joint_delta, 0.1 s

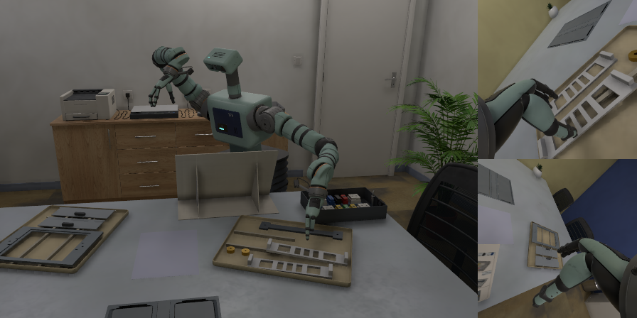R joints 148 47 -94 93 -106 95 -132, 486 4 449, 0 0 -100, 100 0 0, 81, tips 13 -10 103, 18 89 104, 3 90 105. L joints 0 75 19 71 89 -64 27, 430 703 99, 3 -5 -100, -86 -51 0, 43, tips 13 -2 104, 13 -77 105, 5 -37 62. Torso joints 190. Base. Camera 1443 1364 742, -68 -66 -31, -70 72 0

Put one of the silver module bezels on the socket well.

R500499500499500500500500 L538461464459472534455501t500500500i500500500m500500499 B500500500
